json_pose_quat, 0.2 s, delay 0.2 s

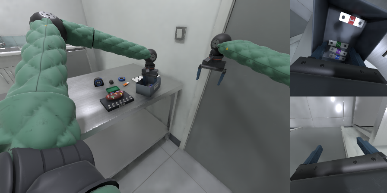R 854 157 134, 0 0 -100, 0 100 0, 110. L 729 508 40, 0 0 -100, -25 97 0, 74. Camera 132 62 429, 64 53 -56, 63 -77 0
{"right": {"position": [0.854, 0.157, 0.134], "rotation": [0.001, 0.000, -1.000, 0.001], "gripper": 0.110}, "left": {"position": [0.729, 0.508, 0.040], "rotation": [0.001, 0.125, -0.992, 0.002], "gripper": 0.074}}

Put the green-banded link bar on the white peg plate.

{"left": {"position": [0.729, 0.508, 0.016], "rotation": [0.000, 0.122, -0.993, 0.001]}}
